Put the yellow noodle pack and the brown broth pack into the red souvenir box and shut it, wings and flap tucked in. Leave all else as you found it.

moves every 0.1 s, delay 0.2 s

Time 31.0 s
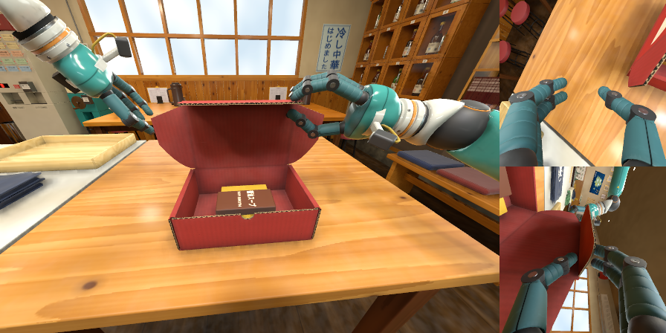C528 R518510326403489523502406466027t500479645i512524647m488523647e603533244 L439521344529580553549535420046t500532645i512469646m488469646e379470252 E491529

R526507511475504491500i500497501e533466505
R521505513467507488500t500499500i500494501
R517505513464510487500i500495501
R515504513464514488500
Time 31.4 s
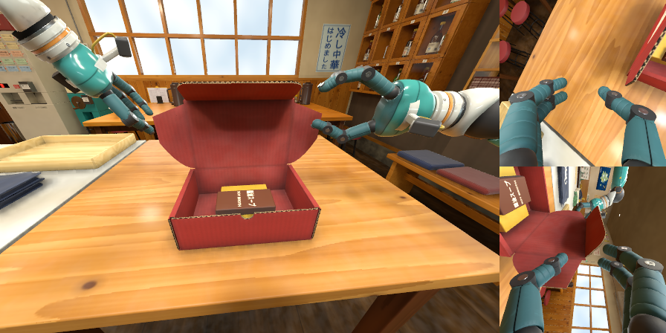C528 R531511328403502526494401488048t500469645i512536646m488531647e614524243 L439521344529580553549535420046t500532645i512469646m488469646e379470252 E491529

R513504513465517489500
R513504513467520490500e515439516
R512504513469523490500
R513504513471526491500
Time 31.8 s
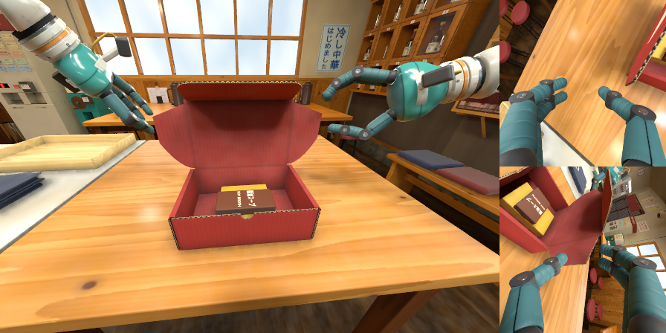C528 R537514334413535534481412543046t500468645i512532647m488531647e626500249 L439521344529580553549535420046t500532645i512469646m488469646e379470252 E491529

R512505514474529492500
R510505515476530493500
R508505518479532494500
R505506521482533494500e483491525
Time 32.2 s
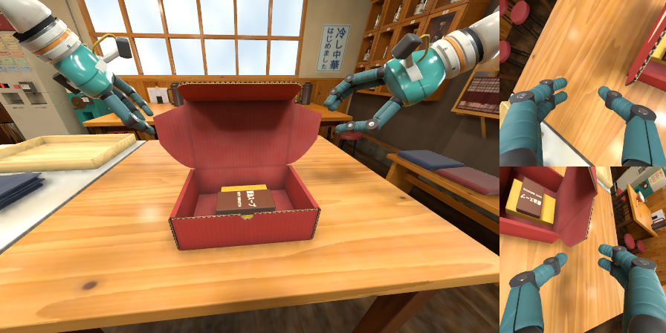C528 R543517340433562541495441581046t500468645i512531647m488531647e628479256 L439522344529580553549535420046t500532645i512469646m488469646e379470252 E491529

R498507524488526495500e479499528
R491507525493518497500e477506526
R493505516496509499500
R498500505499503500500
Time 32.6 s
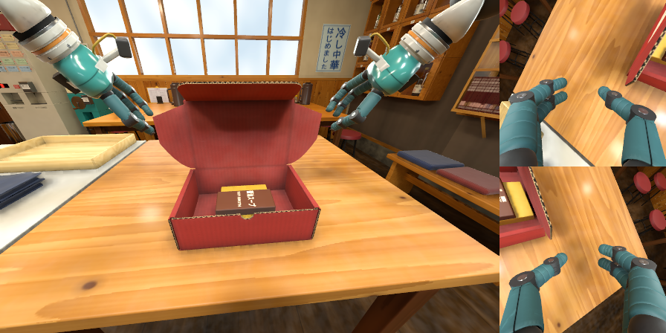C528 R546520347456577546526462589046t500468645i512531647m488531647e621475266 L439522344529580553549535420046t500532645i512469646m488469646e379470252 E491529

hold
hold
hold
hold
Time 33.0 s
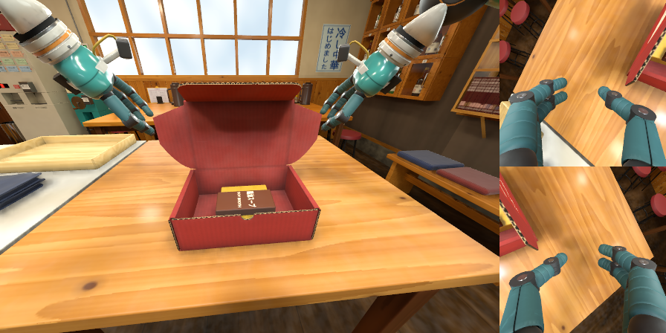C528 R544522353463580547536466587046t500468645i512531647m488531647e617476270 L439522344529580553549535420046t500532645i512469646m488469646e379470252 E491529

L499500501
R500500500
hold
hold
R490500496 L509500496
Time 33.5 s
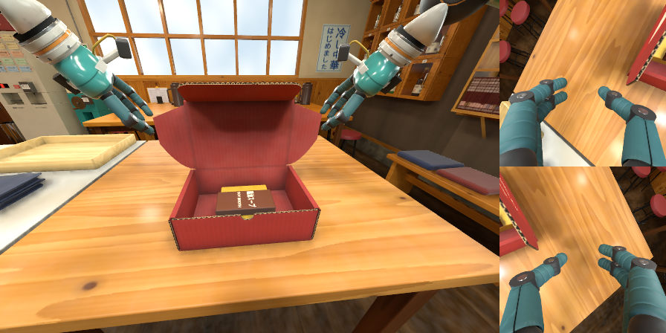C528 R544521353463580547535466587046t500468645i512531647m488531647e617476270 L439522344529580553549535420046t500532645i512469646m488469646e379470252 E491529

R482499491 L517499491500499500500
R483500483 L518500484
R487500476 L516500478
R488500473 L517500477
